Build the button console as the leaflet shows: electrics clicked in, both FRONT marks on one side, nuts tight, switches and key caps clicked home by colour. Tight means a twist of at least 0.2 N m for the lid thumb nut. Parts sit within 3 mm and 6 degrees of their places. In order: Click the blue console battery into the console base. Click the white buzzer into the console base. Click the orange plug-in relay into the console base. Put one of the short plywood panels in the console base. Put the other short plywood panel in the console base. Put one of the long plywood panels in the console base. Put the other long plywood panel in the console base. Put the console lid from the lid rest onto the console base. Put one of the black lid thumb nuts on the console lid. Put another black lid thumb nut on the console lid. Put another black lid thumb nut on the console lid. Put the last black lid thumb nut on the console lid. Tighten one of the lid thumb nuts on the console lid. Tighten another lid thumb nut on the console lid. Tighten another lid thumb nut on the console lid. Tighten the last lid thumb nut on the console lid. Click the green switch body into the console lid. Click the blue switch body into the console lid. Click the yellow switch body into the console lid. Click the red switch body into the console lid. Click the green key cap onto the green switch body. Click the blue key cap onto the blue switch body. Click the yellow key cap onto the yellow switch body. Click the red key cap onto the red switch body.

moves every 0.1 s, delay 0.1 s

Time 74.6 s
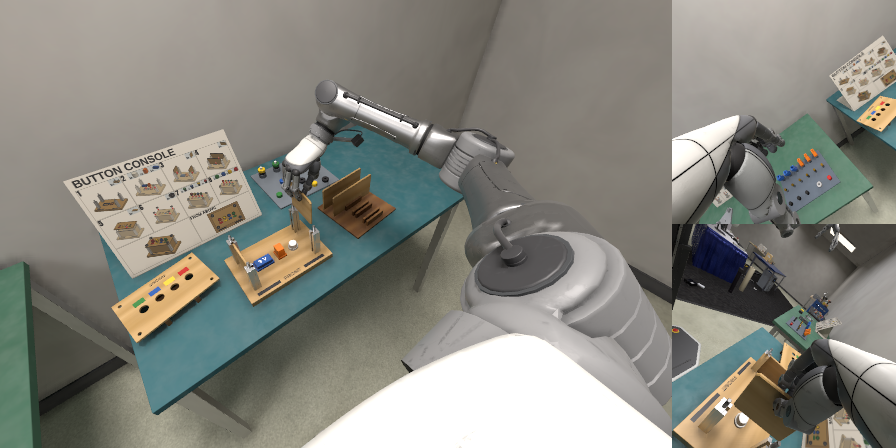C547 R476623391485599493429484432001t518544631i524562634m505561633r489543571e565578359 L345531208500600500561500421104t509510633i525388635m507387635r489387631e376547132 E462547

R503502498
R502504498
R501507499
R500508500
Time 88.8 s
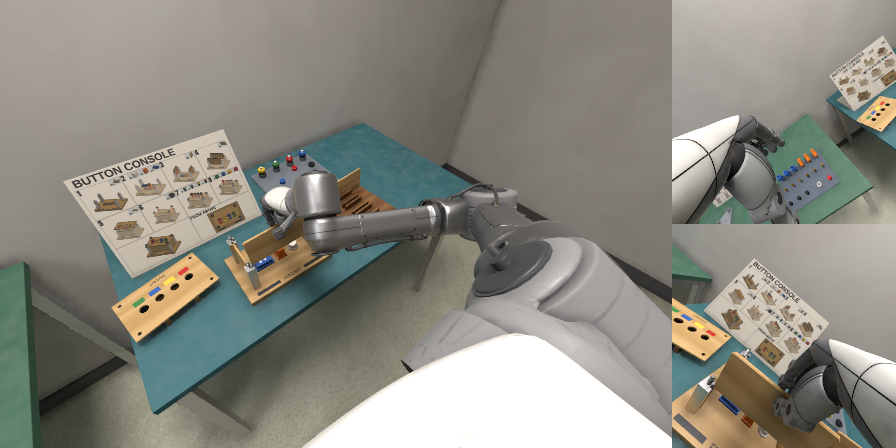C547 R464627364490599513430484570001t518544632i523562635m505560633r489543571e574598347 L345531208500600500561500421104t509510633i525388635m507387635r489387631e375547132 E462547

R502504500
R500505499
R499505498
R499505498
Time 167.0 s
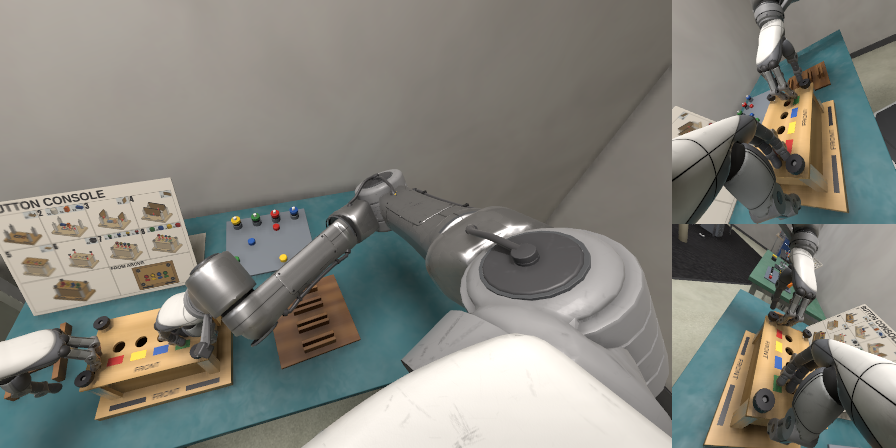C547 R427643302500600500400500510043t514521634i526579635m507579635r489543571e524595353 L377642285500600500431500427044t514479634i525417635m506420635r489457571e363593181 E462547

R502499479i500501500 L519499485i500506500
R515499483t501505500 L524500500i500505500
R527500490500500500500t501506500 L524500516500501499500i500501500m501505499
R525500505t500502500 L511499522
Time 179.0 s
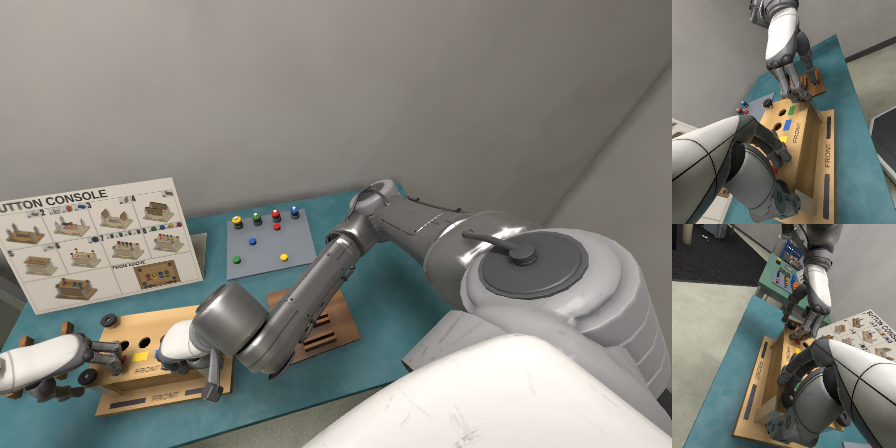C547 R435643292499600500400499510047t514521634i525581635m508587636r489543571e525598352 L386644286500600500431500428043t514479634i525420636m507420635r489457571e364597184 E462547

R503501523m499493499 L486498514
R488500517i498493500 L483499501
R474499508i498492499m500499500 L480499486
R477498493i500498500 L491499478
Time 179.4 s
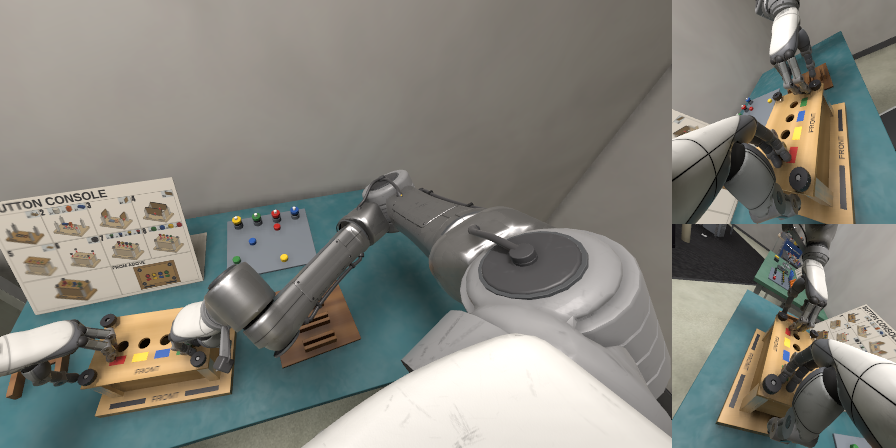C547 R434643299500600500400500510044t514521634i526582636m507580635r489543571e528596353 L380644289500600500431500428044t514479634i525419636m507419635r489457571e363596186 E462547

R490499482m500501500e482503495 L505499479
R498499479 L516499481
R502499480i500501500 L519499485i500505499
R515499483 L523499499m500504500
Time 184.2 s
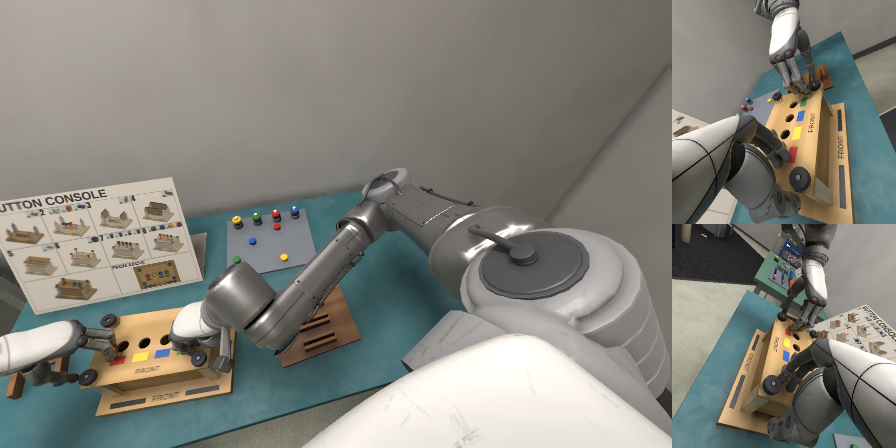C547 R432643299500600500400500510043t514521634i525581635m507579635r489543571e524595353 L378643288500600500431500428043t514479634i525419636m507419635r489457571e362594184 E462547

R490498482e481503494 L505499479e503500483
R498499478i500501500e485507493 L516500481
R502499479 L520500484i500505499
R515499484 L523499499m501503500
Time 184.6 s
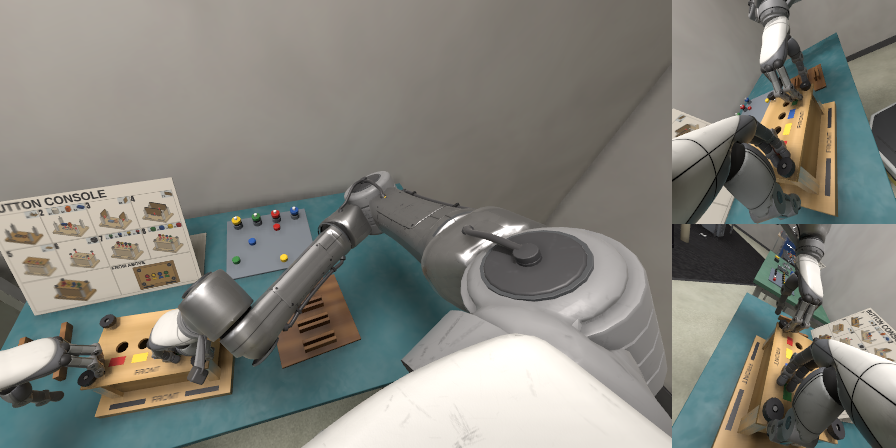C547 R428643293500600500400500510046t513518634i526580635m507581635r489543571e518597351 L381643281500600501431500428046t514479634i525418636m506415636r489457571e364594177 E462547

R527499491 L522499515m501505500
R524500505 L510499522m500502500
R513500517 L496499519
R507501524 L487499516
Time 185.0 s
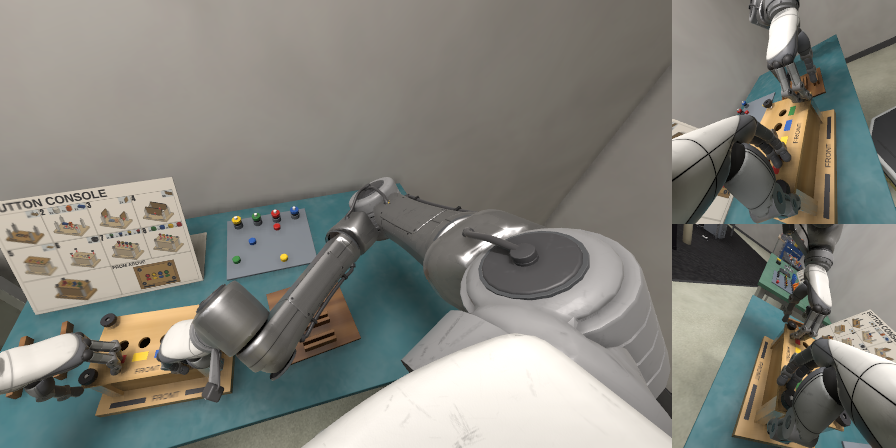C547 R435642290499600500400499510046t514521634i526580635m507585636r489543571e523598352 L386643286500600500431500428043t514479634i525420635m507420636r489457571e364596183 E462547

R503500524m500492499 L485499513m500499500
R488500518i498494500 L482499501
R474500508i498492500m500499500e478492500 L481498486
R478499493i500498500m500501500e475497496 L492498478
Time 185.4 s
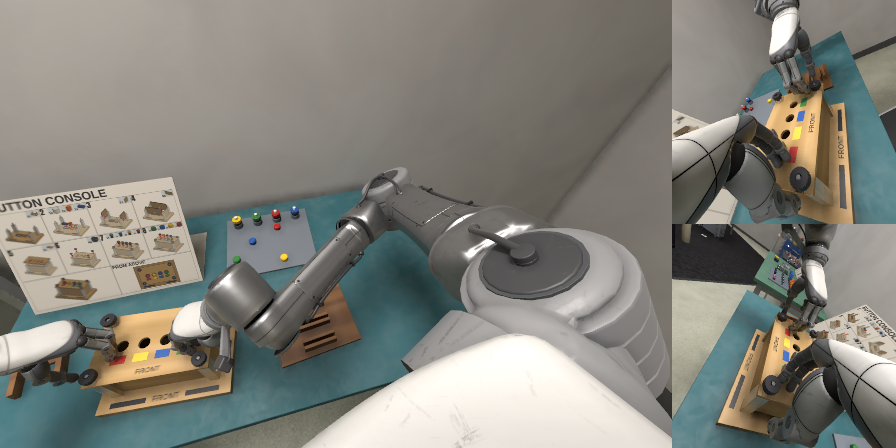C547 R434643299500600500400500510044t514521634i526582635m507580635r489543571e527595354 L380643289500600500431500428043t514479634i525420635m507419635r489457571e363595186 E462547

R490498482 L505499479
R498498478 L515500481
R502499479i500501500 L519499484
R515499483 L523500499i500504500m500503499
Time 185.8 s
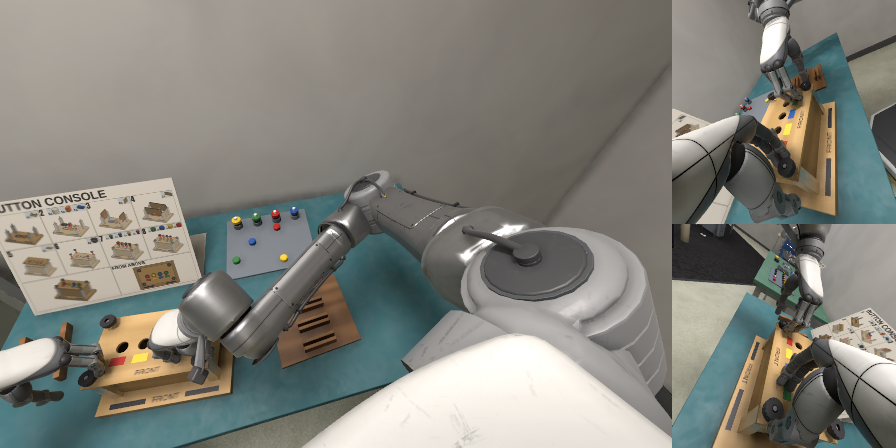C547 R428643293500600500400500510046t513518634i526580635m507580635r489543571e518597351 L380643281500600500431500428046t514479634i525418635m506415636r489457571e364593176 E462547

R527499491 L523500515i500501500m500505499
R524500506 L511499522
R514501517 L496499519i500499500
R507501523 L487499516
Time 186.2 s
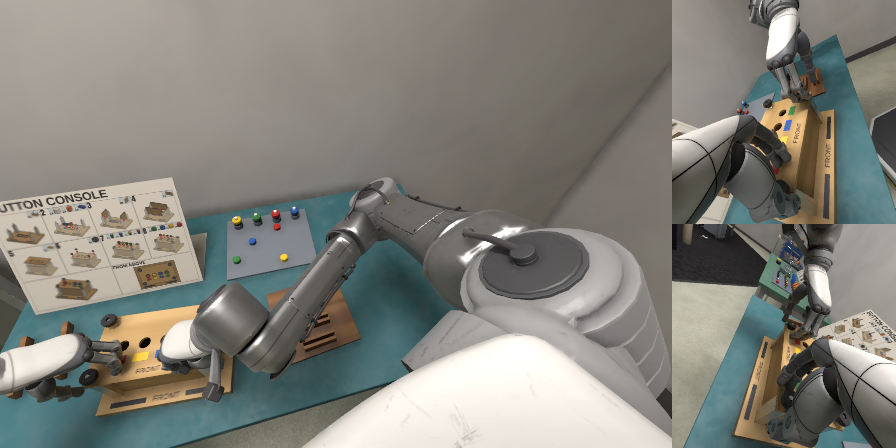C547 R435643291499600500400499510046t514521634i526581635m508585636r489543571e523598352 L386643286500600500431500428043t514479634i525420635m507420635r489457571e364596183 E462547

R503500524m499492499e513485511 L485499513m500499500
R488500518i498493500m499494499 L482498501
R474500508i498492499m500499500 L480498486
R477499493m500501500 L491499479
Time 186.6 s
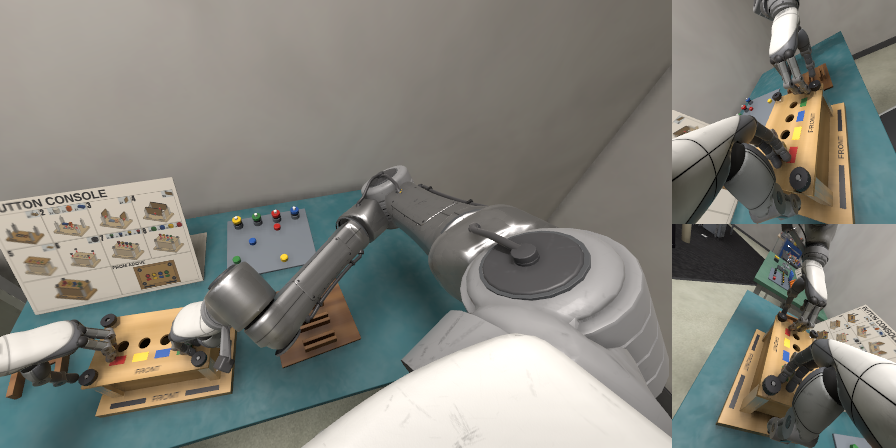C547 R434643299500600500400500510044t514521634i526582636m507580635r489543571e527594354 L380643289500600500431500428044t514479634i525420635m507419635r489457571e363595186 E462547

R490498482i500501500 L506500479
R498498478 L516499481
R502499479 L519499484i501505500
R515499483 L523499499i500504500m501503500
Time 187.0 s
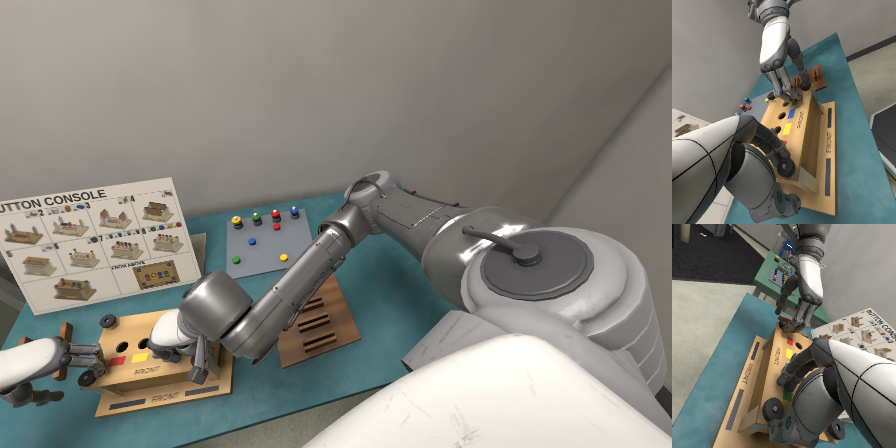C547 R428643294500600500400500510046t513518634i525580635m507580635r489543571e519596352 L380643282500600501431500428046t514479634i525417635m506416636r489457571e364593178 E462547

R527499491e516503502 L523499515i500501500m501505499
R524500506 L511499522
R514500518 L496499519i500499500
R507501523 L487499516
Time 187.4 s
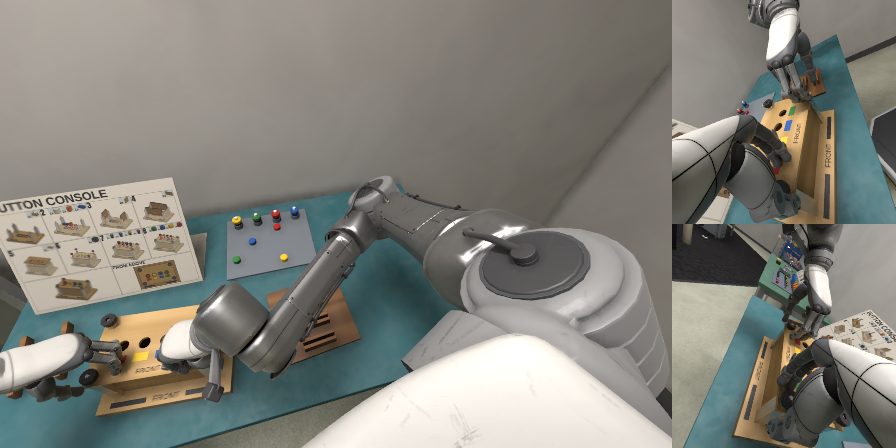C547 R435643292499600500400499509047t514521634i525581635m507587636r489543571e525597353 L386643286500600500431500428044t514480634i526420635m507420635r489457571e364596184 E462547

R503500523m499492499 L485499513
R488500518i499493499 L482499500m500499500
R474500508i499492499m500499500 L480499486
R478499493i500498500m500501500 L491499479
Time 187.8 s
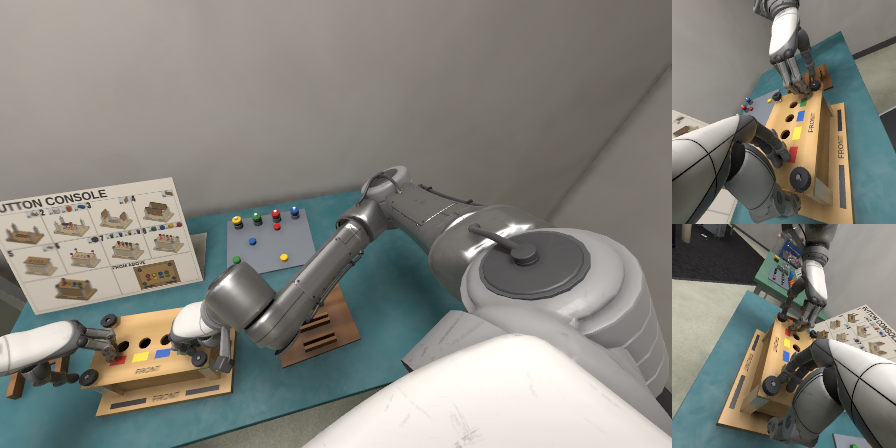C547 R434643299500600500400500510044t514521634i526582635m506579635r489543571e527594354 L380643289500600500431500428043t514479634i526419635m507420635r489457571e363595186 E462547

R490498482e481503494 L506499479
R498498478i500501500 L516499481
R502499479 L519499484i501506500
R515499483 L524499499i500505500m501502500
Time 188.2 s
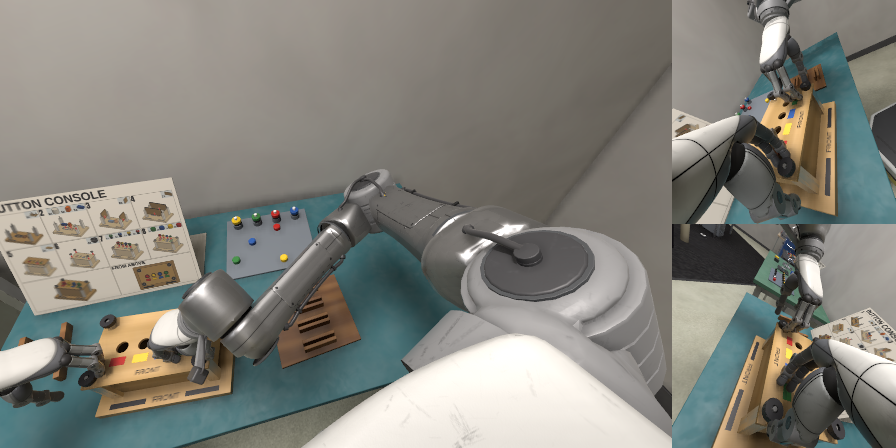C547 R428643293500600500400500510047t513517634i526580635m506580635r489543571e518596351 L380643281500600500431500428046t514479634i526418636m506416635r489457571e364593176 E462547

R526499491 L523499515i500501500m500505500
R524500506 L511499521m500502500
R514500517 L495499519
R507501523 L487500516
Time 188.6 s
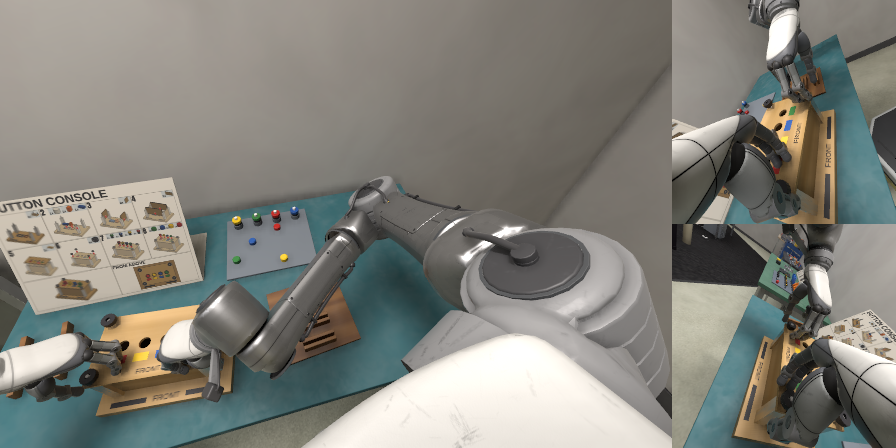C547 R435643291499600500400499510046t514521634i526580635m507585636r489543571e523598352 L386643286500600500431500428043t514479634i526420636m507420635r489457571e364596183 E462547

R503501524m500492499e513486510 L485499513
R488500519i498496500m500494499e496487507 L482498500
R474499508i498493500m500498500 L481498486
R477498493i499498500m500501500 L492499479
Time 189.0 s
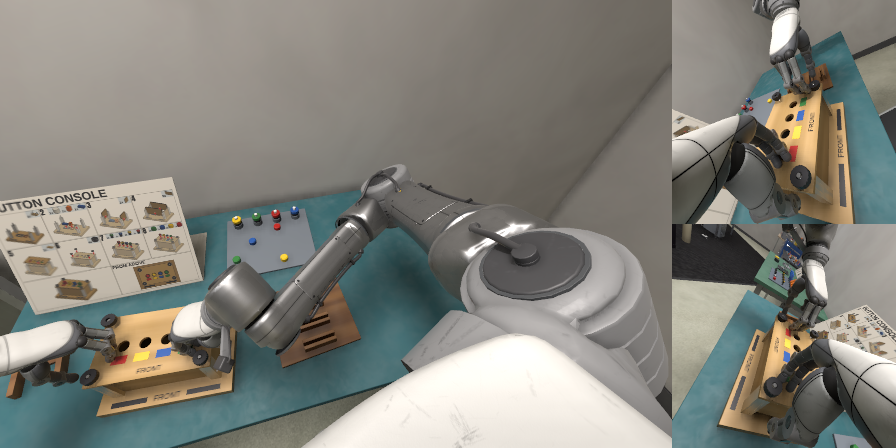C547 R434643299500600500400500509044t514521634i526582635m507579635r489543571e527593355 L380643289500600500431500428043t514479634i526420636m507420635r489457571e363595186 E462547

R492499483 L505500481
R507499484i500501500 L514499493
R515499489t500501500 L516499503i500506499
R512499496 L511499506
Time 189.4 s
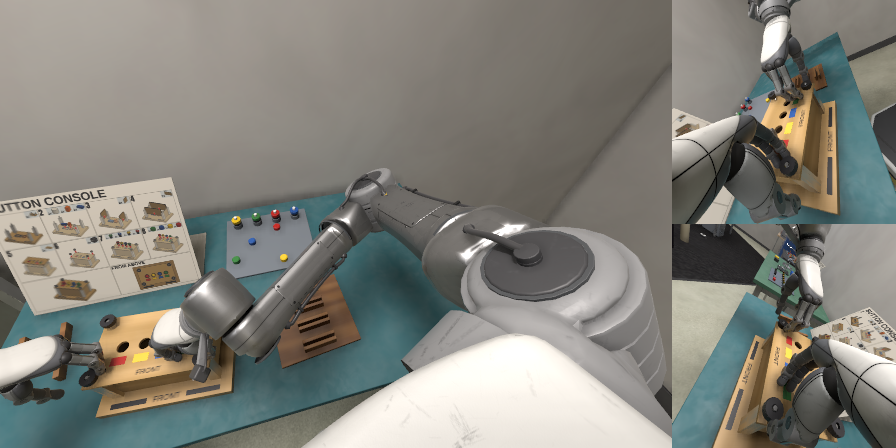C547 R430643294500600500400500510044t514520634i525580635m507580635r489543571e521595353 L380643284500600500431500428044t514479634i526418636m507420635r489457571e364594181 E462547

Li500501500
Li500499500
L501499500
hold
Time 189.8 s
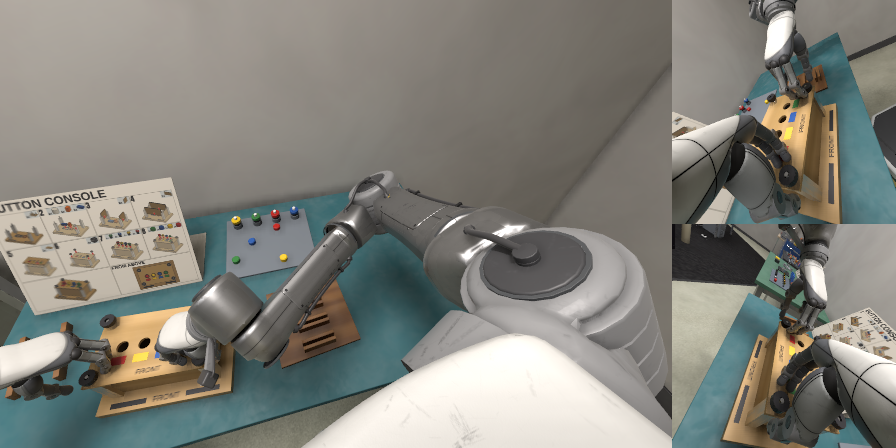C547 R432643294500600500400500510044t514521634i525580635m507580635r489543571e522596352 L381643285500600500431500428043t514479634i525420635m507420635r489457571e363594182 E462547

R502499499
R505499495
R511500488 L503499500
R513500492 L504499500
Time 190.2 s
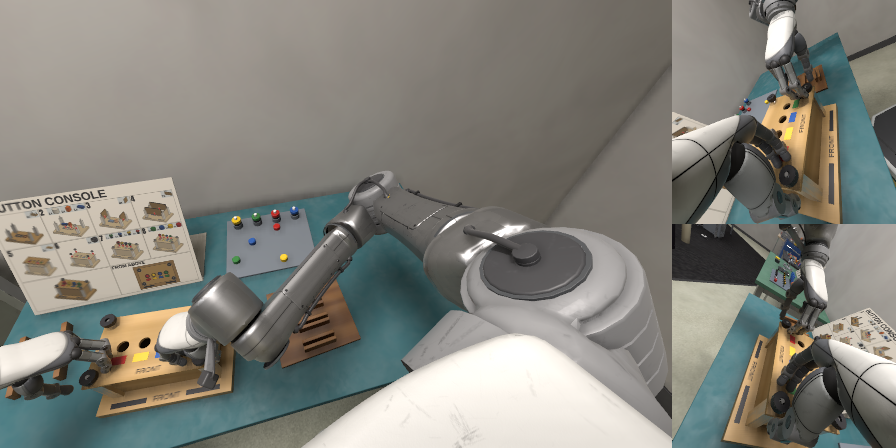C547 R433643292500600500400500510044t514521634i525580635m507580635r489543571e522597352 L382643285500600500431500428043t514479634i525419635m507420635r489457571e363594182 E462547

R510500506
R508500518e515488510
R507500524m499495499
R496500521m499495499
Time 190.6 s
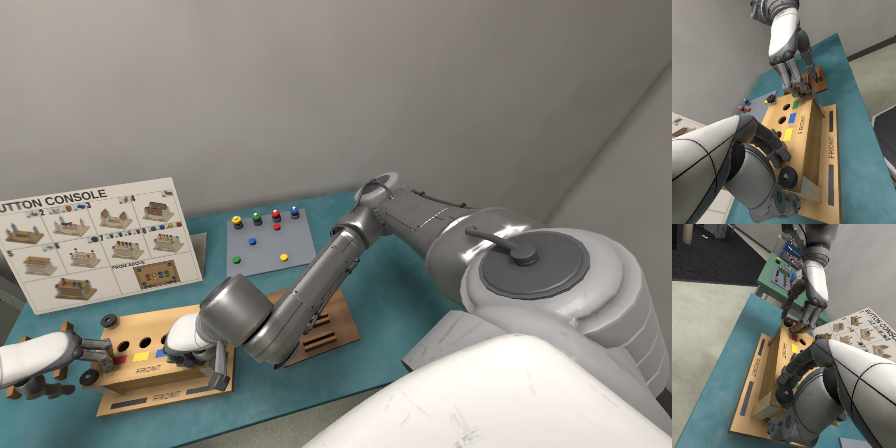C547 R436643295500600500400500509047t514521634i527585636m507583636r489543571e527594355 L382643285500600500431500428043t514479634i525419635m507420635r489457571e364594182 E462547

R479500514i499494500m500498500
R474499501i500496500
R484499488i500499500m500501500
R495499480m500501500
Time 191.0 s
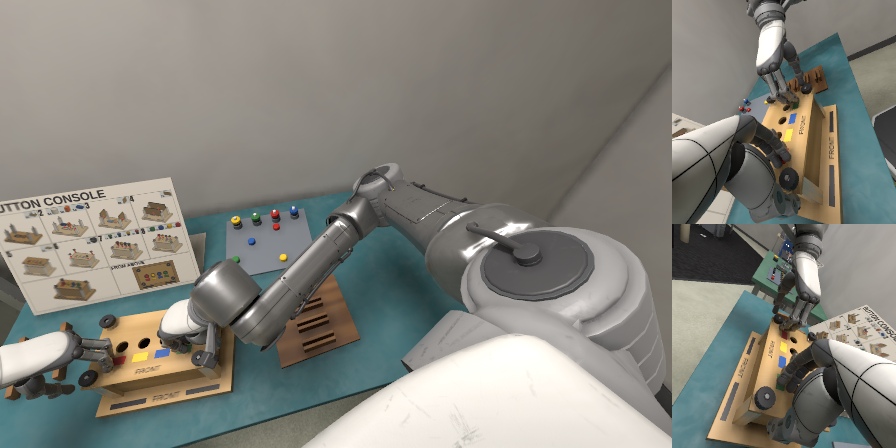C547 R428643298500600500400500510043t514521634i526580636m507580635r489543571e521593353 L382643285500600500431500428043t514479634i525419635m507420635r489457571e363594182 E462547

R499498478i500501500
R507498479e493506494
R522499486t501507499e509504499
R527500498t501504500
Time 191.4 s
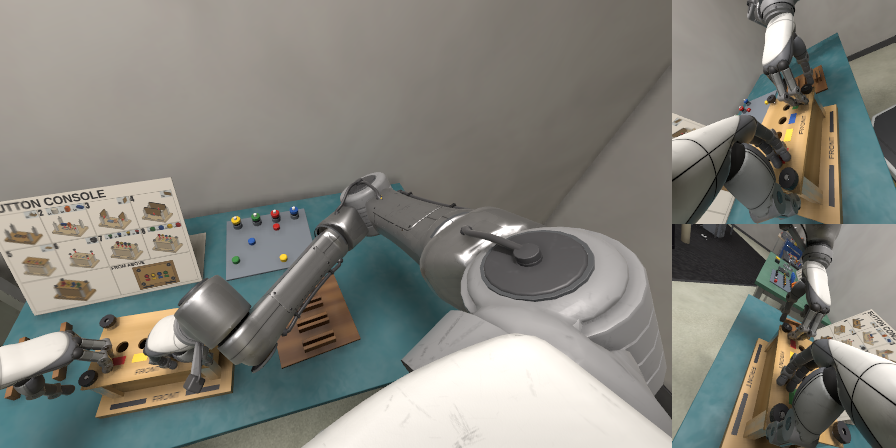C547 R428643291500600500400500510046t513518634i526580636m507581635r489543571e517596351 L382643285500600500431500428043t514479634i525419635m507420635r489457571e363594182 E462547

R519500511t500501500
R510500520t500499500
R506500524m500495499
R496500521m500495499
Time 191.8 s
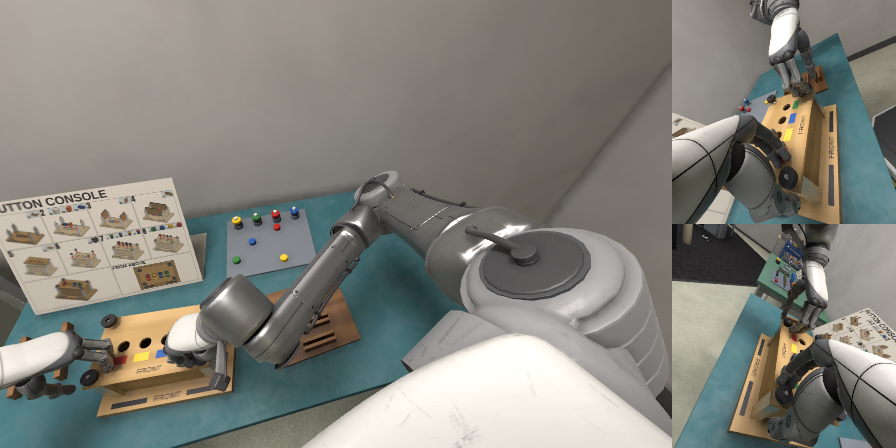C547 R436643295500600500400500509047t514521634i527585636m507583636r489543571e527594354 L382643285500600500431500428043t514479634i525419635m507420635r489457571e364595182 E462547

R479500514i498493499m500498500
R474499501m500501500
R484498487i500499500m500501500e477501495
R495499480i500501500
